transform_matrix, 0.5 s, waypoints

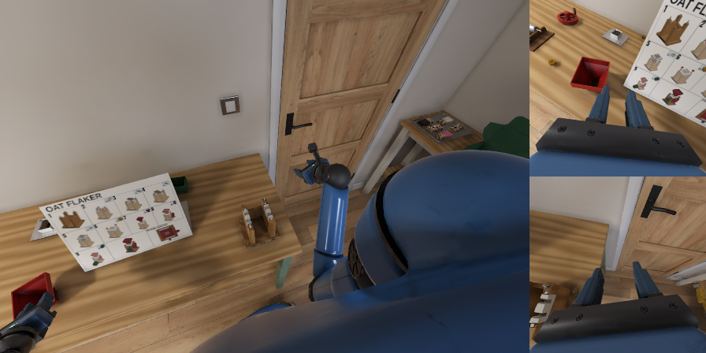R 485 -425 266, 75 -14 -65, 5 -96 26, 52. L 480 488 185, 80 18 -58, 22 -97 0, 30. Base. Camera 98 -37 864, 55 -30 -78, -48 -88 0
right matrix: 0.661 0.053 0.748 0.485 0.230 -0.964 -0.135 -0.425 0.714 0.261 -0.649 0.266; gripper: 0.052
left matrix: 0.562 0.222 0.797 0.480 0.129 -0.975 0.181 0.488 0.817 0.002 -0.577 0.185; gripper: 0.030
base: 0.000 0.000 0.000

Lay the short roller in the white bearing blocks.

right matrix: 0.661 0.053 0.749 0.484 0.230 -0.964 -0.135 -0.425 0.715 0.262 -0.649 0.267
left matrix: 0.562 0.223 0.797 0.480 0.130 -0.975 0.181 0.488 0.817 0.002 -0.576 0.185
base: 0.035 0.146 0.068
